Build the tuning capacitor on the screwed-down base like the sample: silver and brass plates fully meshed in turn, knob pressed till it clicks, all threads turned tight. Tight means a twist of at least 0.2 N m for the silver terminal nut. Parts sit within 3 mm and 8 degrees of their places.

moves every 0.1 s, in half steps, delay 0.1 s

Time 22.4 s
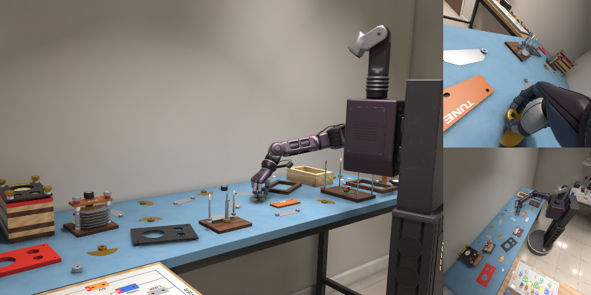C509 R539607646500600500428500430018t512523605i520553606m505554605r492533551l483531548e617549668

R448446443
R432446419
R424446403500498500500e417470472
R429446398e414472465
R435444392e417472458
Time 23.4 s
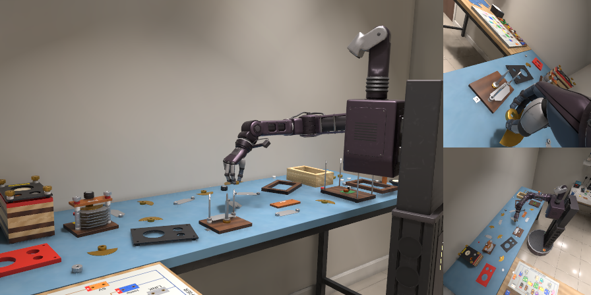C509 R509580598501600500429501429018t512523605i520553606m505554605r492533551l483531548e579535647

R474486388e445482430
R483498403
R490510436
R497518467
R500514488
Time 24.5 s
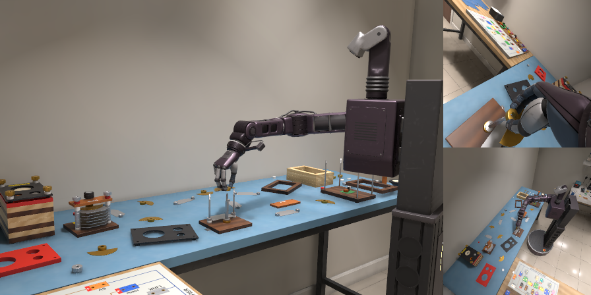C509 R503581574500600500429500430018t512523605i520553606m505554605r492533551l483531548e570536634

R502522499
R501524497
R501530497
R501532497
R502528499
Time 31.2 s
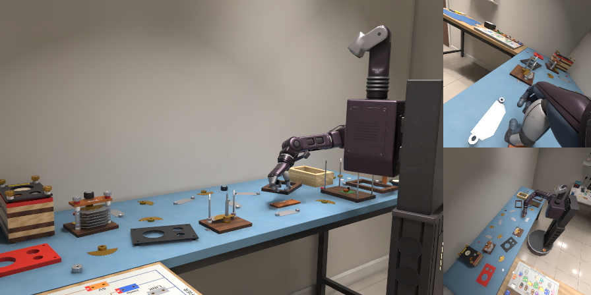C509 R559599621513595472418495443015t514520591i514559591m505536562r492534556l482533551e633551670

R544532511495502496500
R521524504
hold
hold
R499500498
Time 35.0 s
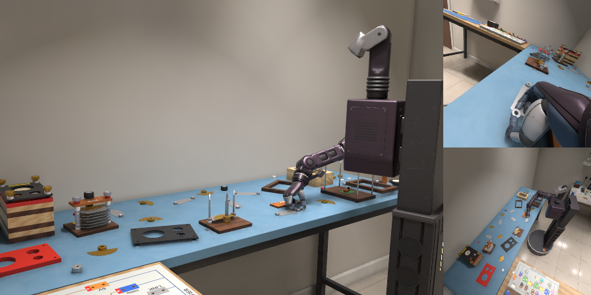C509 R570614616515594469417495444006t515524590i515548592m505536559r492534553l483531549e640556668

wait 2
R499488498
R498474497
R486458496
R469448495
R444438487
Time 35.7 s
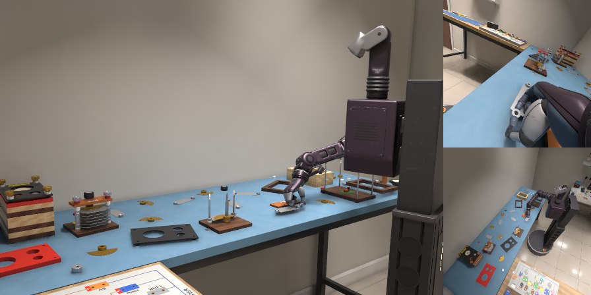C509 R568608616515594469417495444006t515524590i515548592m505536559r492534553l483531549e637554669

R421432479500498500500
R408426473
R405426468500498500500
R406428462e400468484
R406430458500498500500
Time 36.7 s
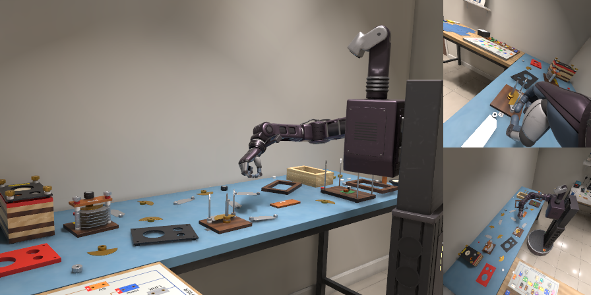C509 R522580596517594470419496441001t515526589i516543589m505536559r492534553l483530550e588545654

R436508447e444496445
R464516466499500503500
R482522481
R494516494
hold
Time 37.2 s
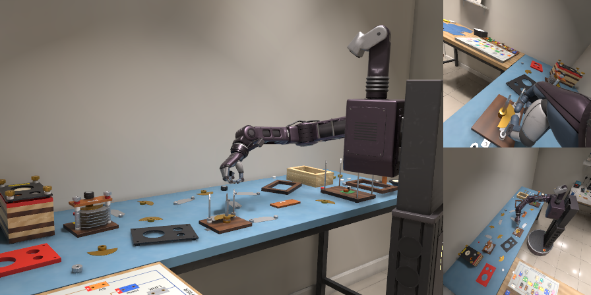C509 R509584586516594470420495440001t515526589i516543589m505536559r492534553l484529551e579546644

hold
hold
R507490500t499493502i497517503m500500502r500500502l499502500
R514482504500502500500
R530486515500504500500i498514502
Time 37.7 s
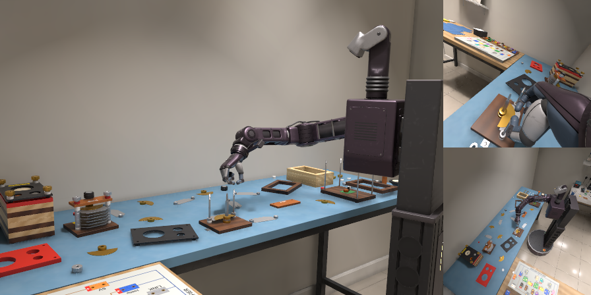C509 R511582587516594470419495441012t514521590i515555592m505536560r492534554l483531550e580545646

R547498526500506500500t500498500m500501502r499500501l500501500
R569520534500508500500l500501500
R583538539500510500500m500500501l500501500e577516559
R588556539500512500500l500501500
R585564534499512498500
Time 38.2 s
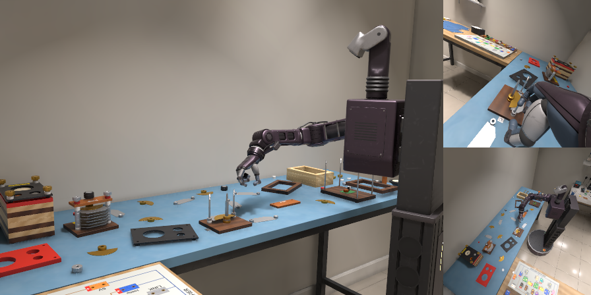C509 R528589596513594469415494448016t514519590i514559592m505537562r491534555l482532551e597548659

R578566526499510498500
R565558520502508499500
R545548513
R526536505499502498500
R510520501
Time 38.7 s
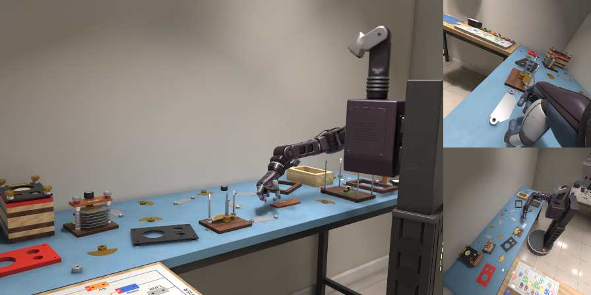C509 R543603601511594467412494453016t514519590i514559592m505536562r491534555l482532551e612555664

hold
hold
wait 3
R498498497
hold
hold
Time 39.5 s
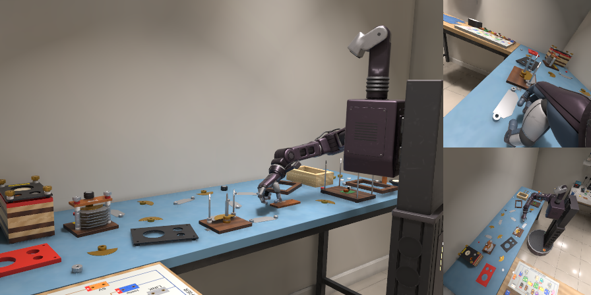C509 R543604601512594467412495453016t514519590i514559592m505536562r491534555l482532551e613556664

hold
R507514484
R515528470
R519536466
R515538470
R509536481
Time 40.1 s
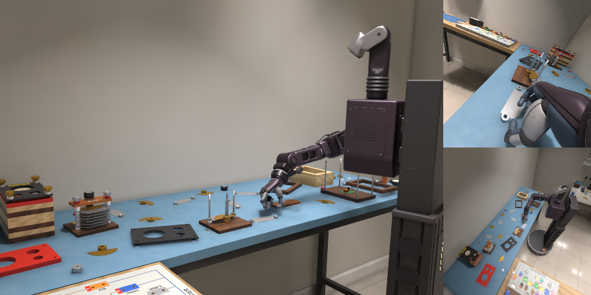C509 R546609596512594467412495453016t514519590i514559592m505536562r491534555l482532551e613561662

R504528491
R501516497
R501506497
hold
hold
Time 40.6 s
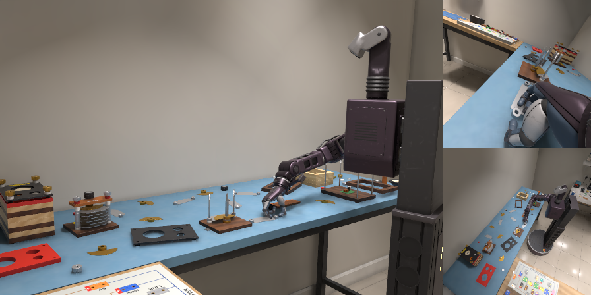C509 R547614595512594467412495453016t514519590i514559592m505536562r491534555l482532551e613563661

Rt501505500i501495500
R499502498
Ri501495500
Ri500495500
Rt500501500i500495500
Rt499498500i500495500
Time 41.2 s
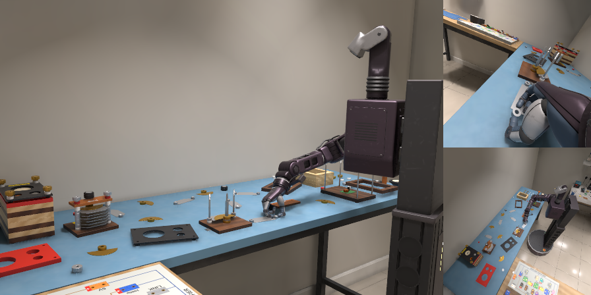C509 R546614595512594467412495453008t515524590i515553592m505536562r491534555l482532551e613563661

Rt499496500i500495500
Ri500495500
Ri501495500
Ri501495500
Rt500502500i500499499l500500499
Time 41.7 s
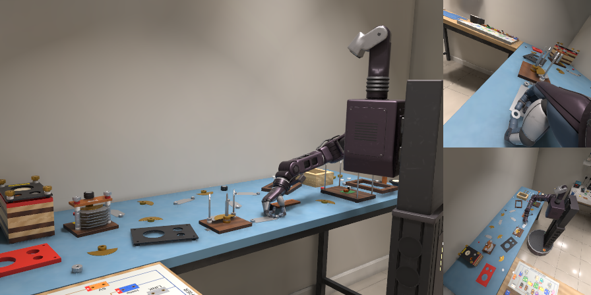C509 R546614595512594467412495453009t514520590i516546592m505536562r491534555l482532551e613563661

Rt500506499i500498498m500500499r500500499l500501498
Rt500507498i500497497m500500498r500500498l502499499
Ri501496497
Rt500503499i501494497l501499499
Ri501495497m500500499l501499500
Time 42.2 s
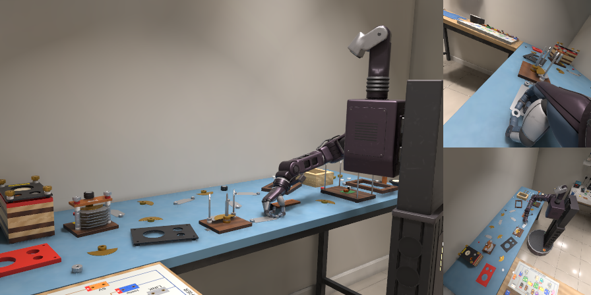C509 R547614595512594467412495453005t515524590i515548592m505536560r491533554l483532549e613563661

Rl501499500
Ri501494497
hold
hold
hold
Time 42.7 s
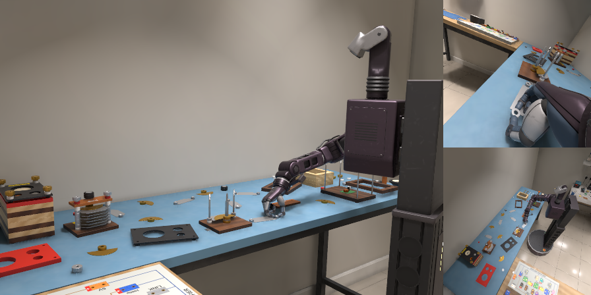C509 R547614595512594467412495453005t515524591i515548592m505536560r491533553l483531549e613563661

hold
R501490497
R501474497
R499452498e495472512
R496432498e490462515
R491406496e482450517
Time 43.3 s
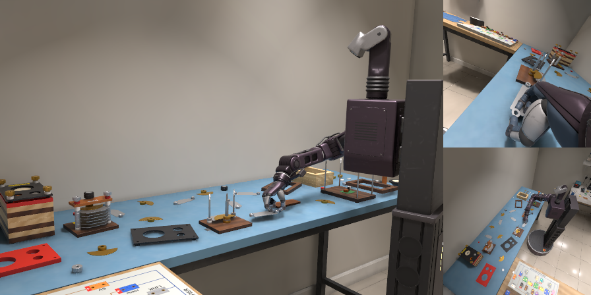C509 R546605595512594467412495454005t515524591i515548592m505536560r491533553l483531549e612558663

R483390494
R473392493500496500500
R463414489500494500500
R441444486500492500500
R417470481500490500500
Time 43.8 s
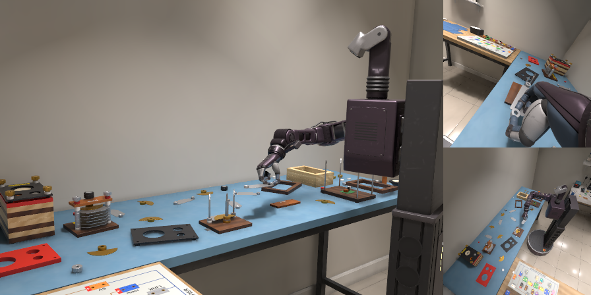C509 R538582593513594468413495450005t515524591i515548592m505536560r491533553l483531549e602546663

R395486476500488500500
R386496472500486500500
R400504473500488500500
R424508477501492502500
R452516486501494502500
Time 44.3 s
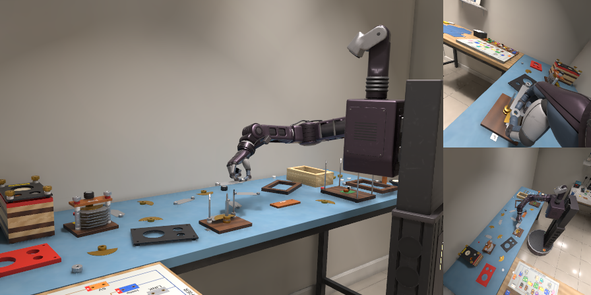C509 R512581587517594469419495441005t515524591i515548592m505536560r491533553l483531549e581545647

R474520492
R491516496
hold
hold
hold
R502500499501500502500
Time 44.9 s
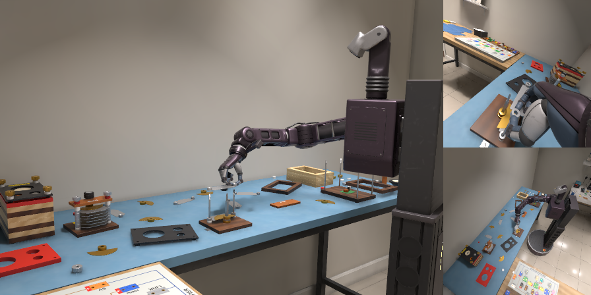C509 R509584586517594469420495440005t515524591i515548592m505536560r491533553l483531549e579547643

hold
R499502498504496502500
R496504498505492504500
R498510497504494502500
R500516496
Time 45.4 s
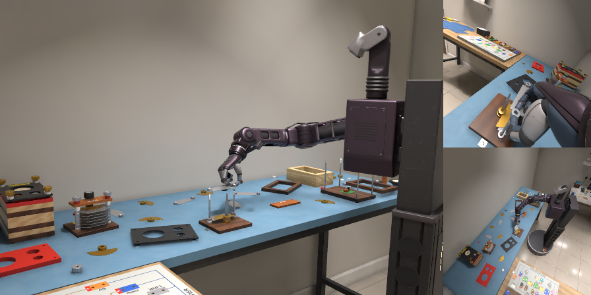C509 R508585586516595472422495437005t515524591i515548592m505536560r491533553l483531549e578547643

R501520497
R501520497
R501514497
hold
hold
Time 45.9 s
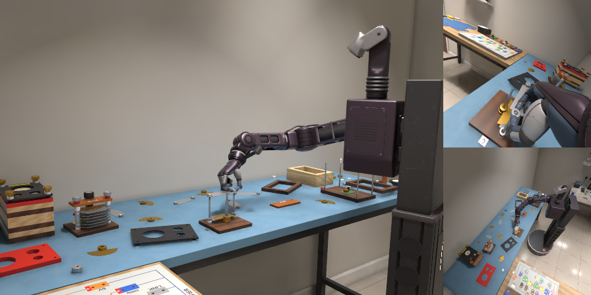C509 R508589586516595473422495437005t515524591i515548592m505536560r491533553l483531549e578549642

hold
R502522499
R502548499e503518494
R501564497
R499566498
R500558500
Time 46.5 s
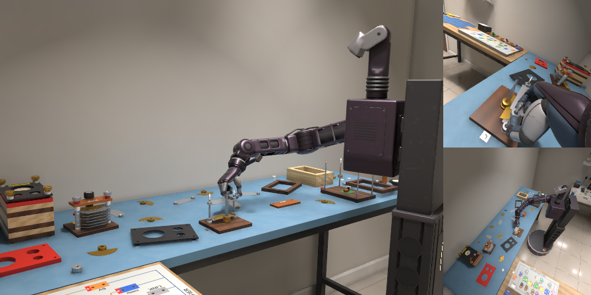C509 R508599586517595472423495437005t515524591i515548592m505536560r491533553l483531549e579555639

R502544499501500502500
R501524497
hold
hold
R502498499
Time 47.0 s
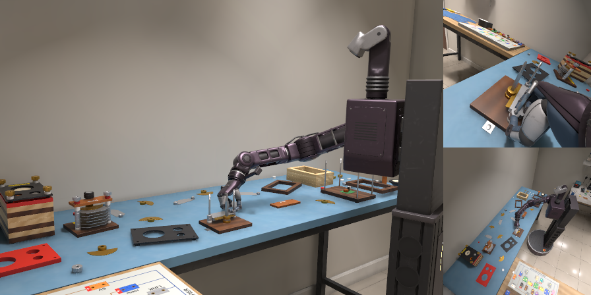C509 R508607586516595473423495437005t515524591i515548592m505536560r491533553l483531549e580558637

hold
Ri501495498l500499501
Rt500501499i500498499l500499500
R501500497t500499500i500501500l500501500
Rt500496500i500503500l500501500
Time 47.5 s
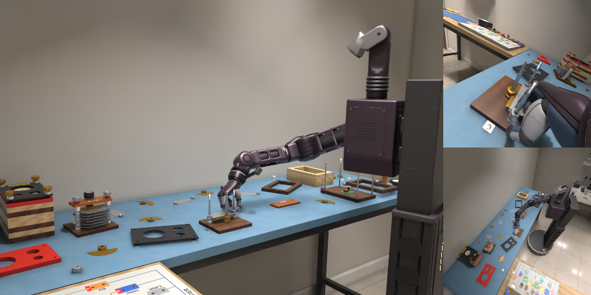C509 R508607586516595473423495437006t515524591i515549592m505536560r491533553l483530549e580558637

Rt499494500i499505499
R500498500t499491500i499511499m500500501r500500501l500501500
R500492500t499497500i499509500m500500502r500500502
R501468497t499501500i499505500
R501440497m500500502l500501500
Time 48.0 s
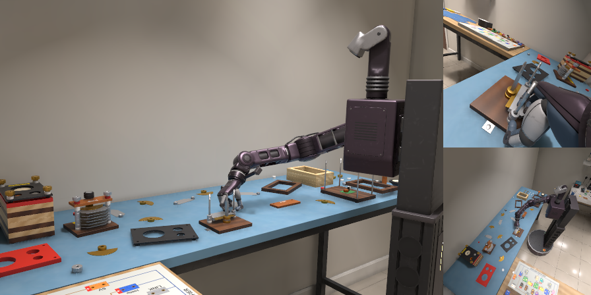C509 R508606586516595473423495437019t514517591i514559591m505536561r491534554l482532549e579557638

R502408499
R500388500l500501501e489436525
R496400505504494502500
R489430513509488504500
R482460525514482508500
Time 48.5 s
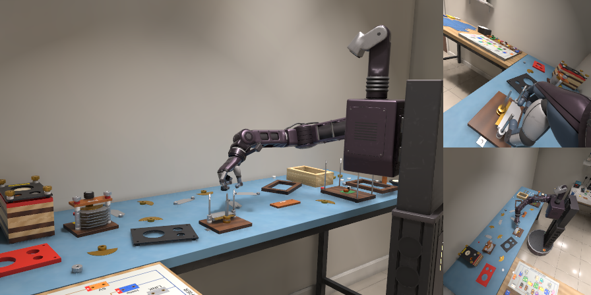C509 R508585587515595474423495436016t514519591i514559591m505536562r491534555l482533550e578546643

R478482529516480511500
R484494521511486507500
hold
hold
hold
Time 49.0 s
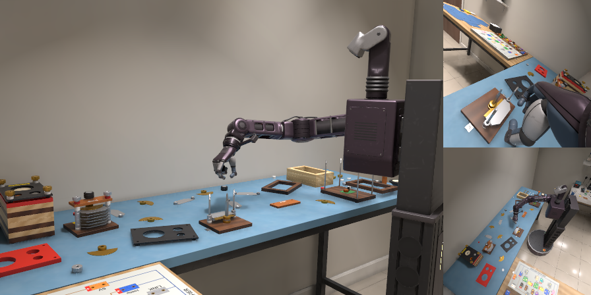C509 R504579593512598485432497427016t514519591i514559591m505536562r491534555l482533550e575541640

R502500499
hold
R502502499
hold
R502500499
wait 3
Rt501498503i500503505m500500504
Rt501491510i501512512m499505519
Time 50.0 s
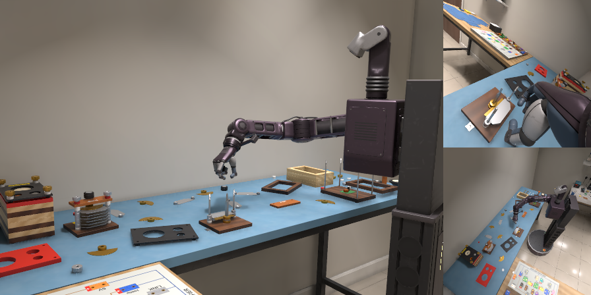C509 R504579593512598485432497427016t514519591i514559592m505536562r491534555l482533550e575541641

Rt501479513i502523513m499521536
Rt500475510i503523508m500541537
Rt499480503i505516501m501544524
Rt498489500i505508499m501533508
Rt498495499m501519501
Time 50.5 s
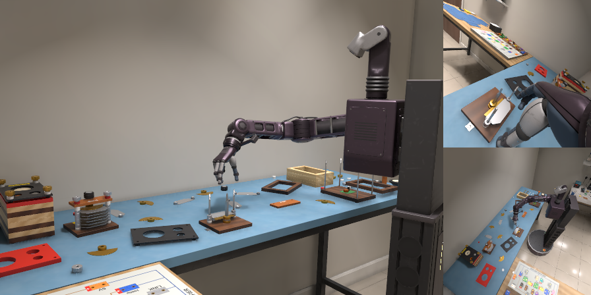C509 R504579593512598485432497427076t514493604i518587605m505577605r491534555l482533550e575541641

hold
hold
B504505500
B510515500
B518526500
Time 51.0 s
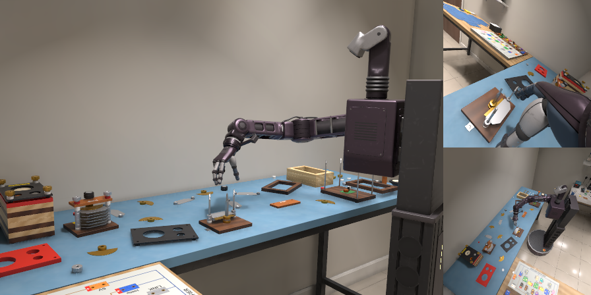C509 R503579593512598485432497427081t512490603i520590604m506590606r491534555l482533550e572541640

B524535501
R495502496500500500500 B529543501
B533549501
B536552500
B536553500
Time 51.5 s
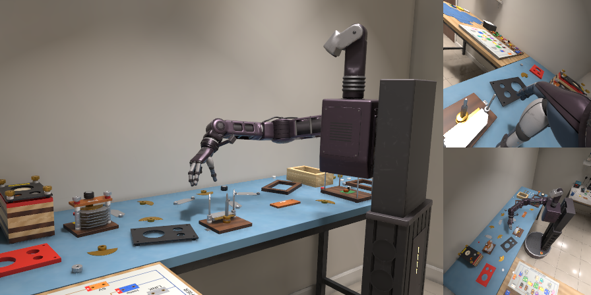C509 R478579585512598485432497427081t512490603i520590604m506590606r491534555l482533550e545541632

R500500500 B536552501
B533549501
B530544501
B525536500
B519527500
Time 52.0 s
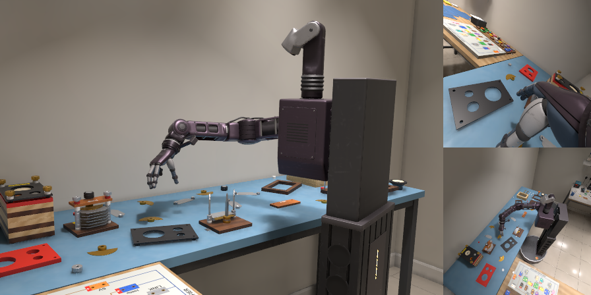C509 R447580575512598485432497426081t512490603i520590604m506590606r491534555l482533550e516541623

B512518500
hold
hold
hold
hold
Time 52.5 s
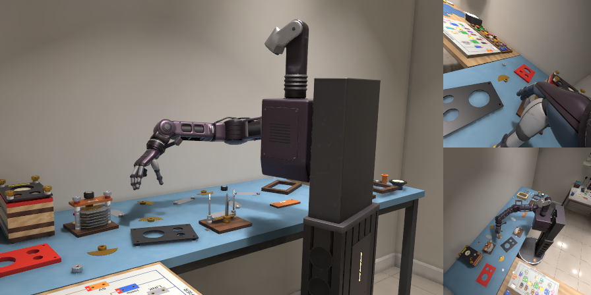C509 R441579573512598485432497426081t512490603i520590604m506590606r491534555l482533550e511541622

hold
hold
hold
hold
R494520510505492504500t500505501i500493501m500494499
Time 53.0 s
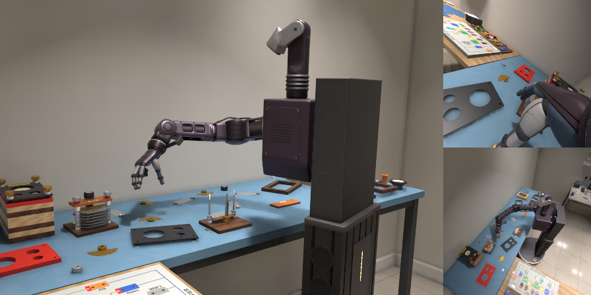C509 R440579573512598485432497426081t512490603i520590604m506590606r491534555l482533550e511541621

R485544522510484510500t500511501i500485501m500488500
R478570534515478514500t500515501i500486501m500488500
R475582540519474517500t500513500i500488500m500488500e490520471
R480574533515478514500t500511500i500488500m500488500e491514473
R489554520509486511500t500511500i500490500m500488500e493514481
